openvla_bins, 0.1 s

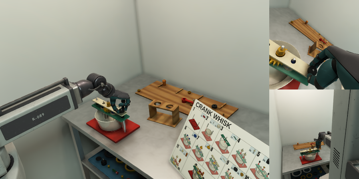R -65 97 1312, 11 88 47, 78 -37 51, 21, tips 15 28 121, 24 63 122, 7 66 122, -8 30 74, -17 31 65. Base. Camera 1701, -11 -88 -47

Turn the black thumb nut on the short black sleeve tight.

128 128 128 133 163 147 17 128 128 128 128 128 128 128 128 128 128 128 127 128 127 127 128 128 128
